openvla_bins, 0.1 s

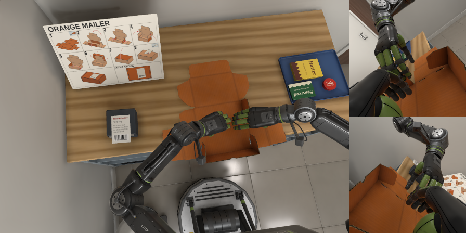R 282 35 937, -27 17 95, -96 7 -28, 76, tips 15 1 124, 21 92 125, 4 93 126, -12 92 122, -27 93 108. L 171 48 942, 21 9 97, -91 39 16, 44, tips 15 -17 124, 21 -75 125, 4 -78 126, -12 -78 122, -27 -80 109. Base. Camera 1026, 1 -24 -97

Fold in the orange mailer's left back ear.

124 144 130 131 137 125 202 128 128 128 128 128 128 128 128 128 128 128 128 128 128 128 116 123 129 133 137 117 121 128 128 128 128 127 128 128 128 128 128 128 128 128 128 128 128 128 128
